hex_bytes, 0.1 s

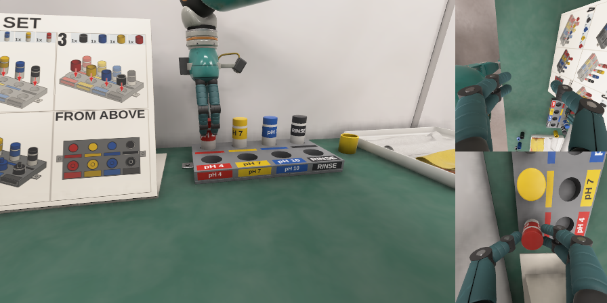R -43 106 454, 3 100 1, 21 0 -98, 30, tips 0 -24 146, 12 24 147, -12 23 147. L -299 -152 117, -1 100 0, -20 0 98, 64, tips 0 41 145, 12 -40 147, -12 -40 147. Base. Head -12 20. Camera 1000, 0 34 94, 100 0 0

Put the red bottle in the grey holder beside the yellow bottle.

8017FF788800800800A4A8007F480080080080080080F8018008008008008008007C4800800800800800800800800800800800800800800
